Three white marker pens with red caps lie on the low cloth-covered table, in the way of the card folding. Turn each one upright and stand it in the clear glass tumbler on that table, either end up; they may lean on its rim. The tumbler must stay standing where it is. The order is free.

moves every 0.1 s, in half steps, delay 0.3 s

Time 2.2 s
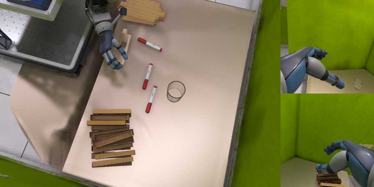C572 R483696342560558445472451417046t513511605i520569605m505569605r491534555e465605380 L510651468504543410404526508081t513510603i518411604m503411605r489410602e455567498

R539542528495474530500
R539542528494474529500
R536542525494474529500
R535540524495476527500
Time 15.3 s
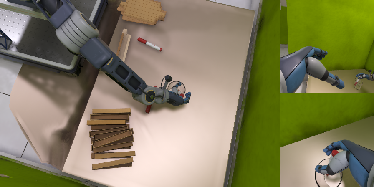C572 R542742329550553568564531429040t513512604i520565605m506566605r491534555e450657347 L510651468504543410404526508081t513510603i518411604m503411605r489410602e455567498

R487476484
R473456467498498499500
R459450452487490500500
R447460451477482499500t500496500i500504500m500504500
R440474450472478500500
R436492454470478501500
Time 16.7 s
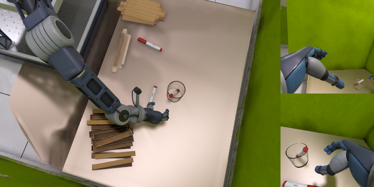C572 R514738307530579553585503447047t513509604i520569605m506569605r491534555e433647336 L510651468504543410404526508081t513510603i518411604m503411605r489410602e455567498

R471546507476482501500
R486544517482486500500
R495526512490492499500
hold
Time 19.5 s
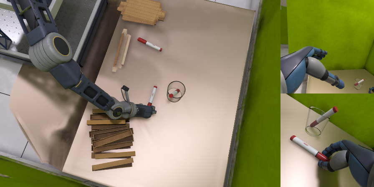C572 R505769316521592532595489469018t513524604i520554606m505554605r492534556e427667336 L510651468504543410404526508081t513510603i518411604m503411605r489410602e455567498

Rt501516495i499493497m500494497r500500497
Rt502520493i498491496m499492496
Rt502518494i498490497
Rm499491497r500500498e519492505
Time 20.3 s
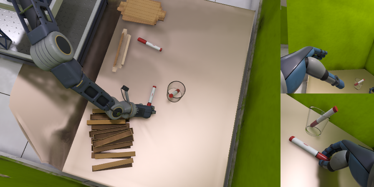C572 R505769316521592532595489469012t513527604i519552605m505552605r492534552e430666337 L511651468504543410404526508081t513510603i518411604m503411605r489410602e455567498

Rr500500498e531492516
R500482500
R502462501497498500500
R503440503489496501500r500501498
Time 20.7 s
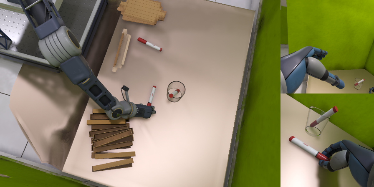C572 R505769316521592532595489469012t513526604i519551605m505552605r492534550e435664339 L510651468504543410404526508081t513510603i518411604m503411605r489410602e455567498

R505422507480494499500
R508410509473490498500
R512406513467488499500
R514408517464486499500r500501499
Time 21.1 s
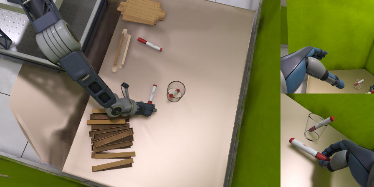C572 R506757316521595525595486473012t513526604i519551605m505551605r492535548e436650337 L510651468504543410404526508081t513510603i518411604m503411605r489410602e455567498

R514416520463486500500e513410519
R516422519462486499500e537414537
R517428517463486498500e547418550
R517432517464486499500e547426556 L499498502
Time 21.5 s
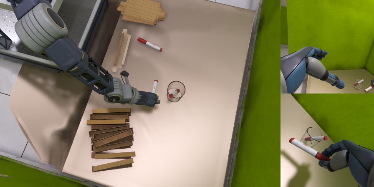C572 R508740318520598505597481484012t513526604i519551605m505551605r492535547e433634336 L510651468504543410404526508081t513510603i518411604m503411605r489410602e455567498

R519436518463486500500e545434559
R519440518462488499500
R519444518463488498500
R520446520463486498500
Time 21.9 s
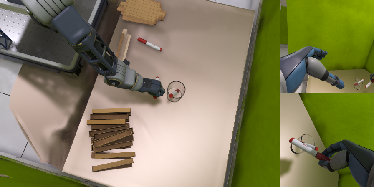C572 R512725322522596481597478500012t513526604i519551605m505551605r492536546e442616346 L511651468504543410404526508081t513510603i518411604m503411605r489410602e455567498

R520450520463486500500
R520454520463488500500
R522458521463488498500
R520462522463488498500
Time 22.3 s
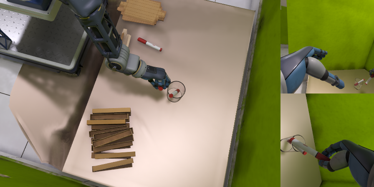C572 R517712325527585455596479518012t513526604i519551605m505551605r492536546e452603362 L511651468504543410404526508081t513510603i518411604m503411605r489410602e455567498

R523464522464488499500
R523472522463486500500
R525478523462486499500
R526486525464488499500
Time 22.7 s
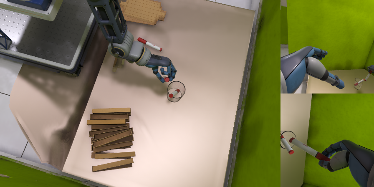C572 R522703329533569436594485532012t513526604i519551605m505551605r492536546e458599374 L511651468504543410404526508081t513510603i518411604m503411605r489410602e455567498

R529494524466488497500
R528504523470490498500
R523512519474492499500
R515510513484494500500t501518494i499490496m500493497
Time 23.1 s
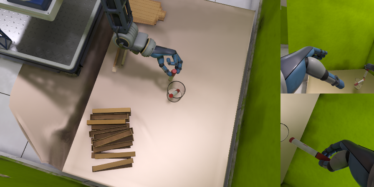C572 R528700334541550424590494544012t513526604i519551605m505551605r492536546e465602383 L511651468504543410404526508081t513510603i518411604m503411605r489410602e455567498

hold
hold
R499498502
hold
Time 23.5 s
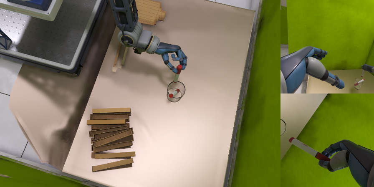C572 R532701337544540420588500548012t512526604i520551605m505551605r492536546e469606387 L511651468504543410404526508081t513510603i518411604m503411605r489410602e455567498

hold
R497514497501500496500
R495534496501500493500
R493552496502500491500
R493562496503500490500
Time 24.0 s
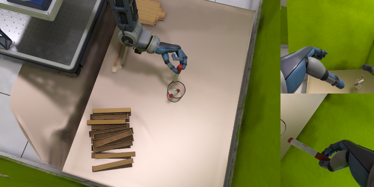C572 R532702337545540420588499548012t512526604i520551605m505552605r492536546e469607386 L511651469504543410404526508081t513510603i518411604m503411605r489410602e455567498

R495576496
R497584497500500497500
R499584502
R497580503
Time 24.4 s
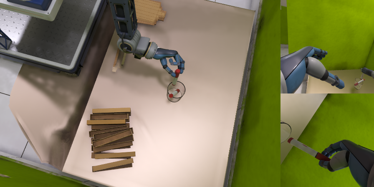C572 R531712336547539421587493548012t512526604i520551605m505552605r492536546e472617383 L511651468504543410404526508081t513510603i518411604m503411605r489410602e455567498

R496568502
R497556500
R500540500
R499528502
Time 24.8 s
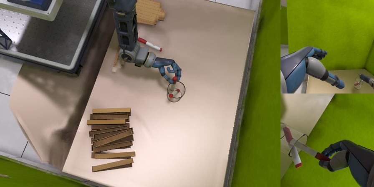C572 R530732336547538421587492548012t512526604i520551605m505552605r492536546e475638380 L511651468504543410404526508081t513510603i518411604m503411605r489410602e455567498

R499514502
Rt503518494
hold
hold
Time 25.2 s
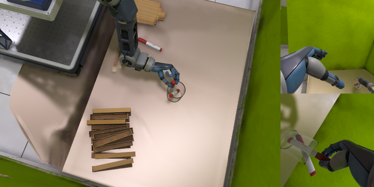C572 R530740336547538421587492548012t512526604i520551605m505552605r492536546e475644380 L511651468504543410404526508081t513510603i518411604m503411605r489410602e455567498

Rt501509497i499495498m500496498
Rt499500500i500499500m500499500
Rt500498500i500502500m500502500
Rt500496500i500504500m500504500
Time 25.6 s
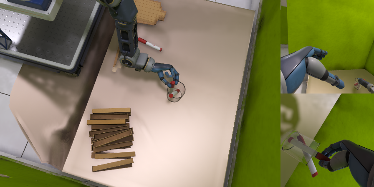C572 R530741336547538421587492548012t512526604i520551605m505552605r492536546e475645380 L511651468504543410404526508081t513510603i518411604m503411605r489410602e455567498

Rt500495500i500507500m500507500r500499502
Rt500495500i500506500r500498505
Rt500497500r500497505
Rr500498505
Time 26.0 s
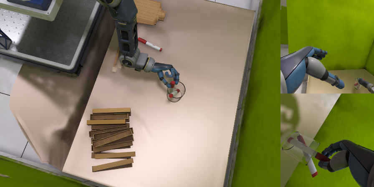C572 R530741336547538421587492548018t512523604i520554605m505554605r492536546e475645380 L511651468504543410404526508081t513510603i518411604m503411605r489410602e455567498

Rr500500505
hold
Rt501500500
hold
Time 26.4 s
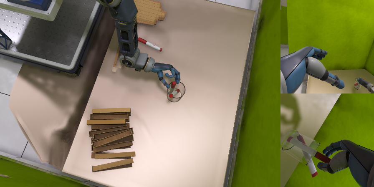C572 R530741336547538421587492548027t512520604i520559605m505559605r492533552e475645380 L511651468504543410404526508081t513510603i518411604m503411605r489410602e455567498

hold
R490476515
R478454536502498501500
R467446561508492509500e501422517
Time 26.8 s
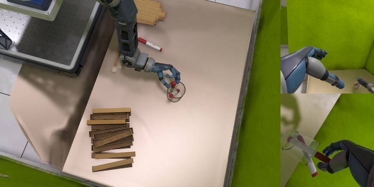C572 R530741336547538421587492548027t513519604i520559605m505559605r492534555e475645380 L511651468504543410404526508081t513510603i518411604m503411605r489410602e455567498

R458452577516484519500t500494500i500507500m500506500e496412517
R455462588520480522500t500490500i500511500m500510500e492414519
R453474593523480522500t500490500
R453486599523480522500
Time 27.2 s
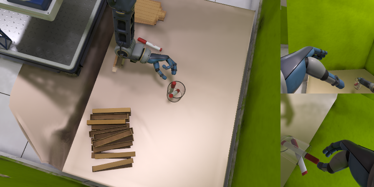C572 R524731348549546426585495553029t513519604i520560605m505560605r492534555e475629384 L511651468504543410404526508081t513510603i518411604m503411605r489410602e455567498

R453492599520478522500
R453498599522478524500
R454504598522478524500
R454510595522478524500
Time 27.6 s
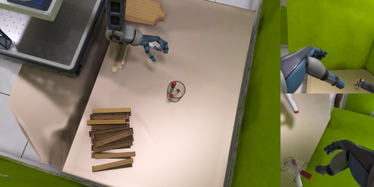C572 R515728366550563440577499563047t513510604i520570605m505569605r492534555e474618387 L511651468504543410404526508081t513510603i518411604m503411605r489410602e455567498

R455516593522478524500
R460524591523478522500
R462534586523480522500
R467546574522480524500
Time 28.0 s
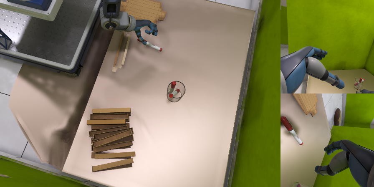C572 R504731391545581462564500576048t513509604i520570605m505569605r492534555e473611392 L511651468504543410404526508081t513510603i518411604m503411605r489410602e455567498

R473556561520480522500
R482562537517484517500
R493560515512488513500
R497538503
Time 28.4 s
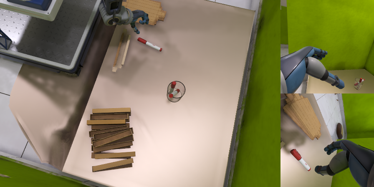C572 R497740406536591479554498584048t513509604i520570605m505569605r492534555e474614392 L511651468504543410404526508081t513510603i518411604m503411605r489410602e455567498

hold
hold
hold
R503516490
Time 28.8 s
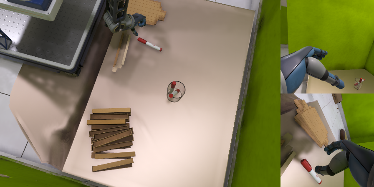C572 R495750410529595488548496588048t513509604i520570605m505569605r492534555e476625388 L511651469504543410404526508081t513510603i518411604m503411605r489410602e455567498

R508534481
R510548479
R508554481
R504554485
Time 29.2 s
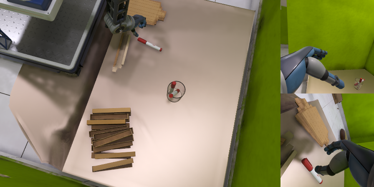C572 R496754408529595489548496588048t513509604i520570605m505569605r492534555e477629387 L511651468504543410404526508081t513510603i518411604m503411605r489410602e455567498

R502546491t500506500i500495500m500495500
R501536496
R500524497i500495500m500495500
R500512500t500501500i500499500m500499500
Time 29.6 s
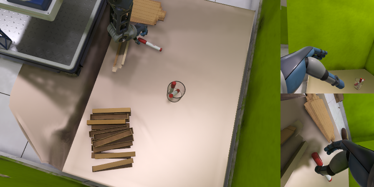C572 R497765405529595489548496588047t513510604i520569605m505569605r492534555e477640385 L511651468504543410404526508081t513510603i518411604m503411605r489410602e455567498

Rt500507499i499496500m500496499r500500499
Rt500503500i500498500m500498500r500500501
Rt500510499i499495500m500494499r500500498
Rt500502500i500498500m500499500r500500501
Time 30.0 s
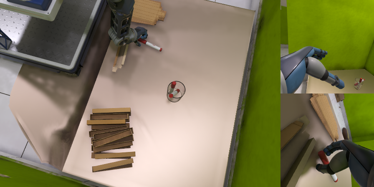C572 R497769404529595488548496588037t513515604i520565605m505564605r492534555e477644384 L511651468504543410404526508081t513510603i518411604m503411605r489410602e455567498

Rt500497500i500501500m500501500
Rt500495501i500502500r500500501
hold
Rt500501500i500498500m500498500
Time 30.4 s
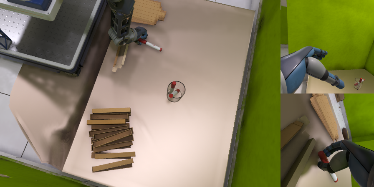C572 R497769404529595488548496588027t513521604i520561605m505560605r492534555e477644384 L511651468504543410404526508081t513510603i518411604m503411605r489410602e455567498

Rt500505500i500495500m500496500
Rm500496500
Rt500504500i500495500m500496500
Rt500504500i500495500m500496500
Rt500504500i500495500m500496500
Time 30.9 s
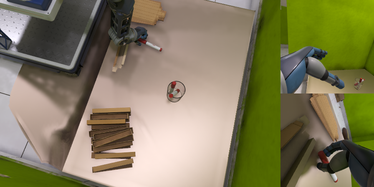C572 R497769404529595488548496588028t513519604i520560605m505560605r492534556e477644384 L511651468504543410404526508081t513510603i518411604m503411605r489410602e455567498

Ri500495500m500496500
Rt500504500i500495500m500496500
Rt500499500i500495500m501500500
Rt500502500i500498500m500499500
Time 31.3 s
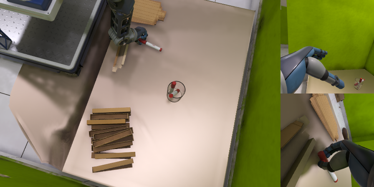C572 R497769405529595488548496588018t513524604i520554605m505555605r492534556e477644384 L511651468504543410404526508081t513510603i518411604m503411605r489410602e455567498

Rt500510497i499495498m500495498r500500499
Rt501519495i499492497m499491497r500500497
Rt502522492i499490496m499490496
R501486498
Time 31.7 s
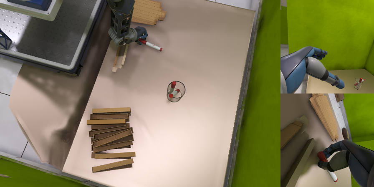C572 R497769405529595489548496588017t513523605i520552606m505554605r492534556e477644384 L511651468504543410404526508081t513510603i518411604m503411605r489410602e455567498

R500466497503502500500t502520493r500500498
R502446491510506501500i498491497r500500498
R509432484516514503500r500500498
R513422475523520504500
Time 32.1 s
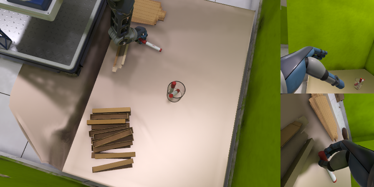C572 R497767404529595489548496588013t513526604i520550605m505553605r492534553e477643384 L511651468504543410404526508081t513510603i518411604m503411605r489410602e455567498

R516418469527524505500r500500498
R518422463530524505500
R519426461530524505500
R520432457527526505500r500501498e466458466
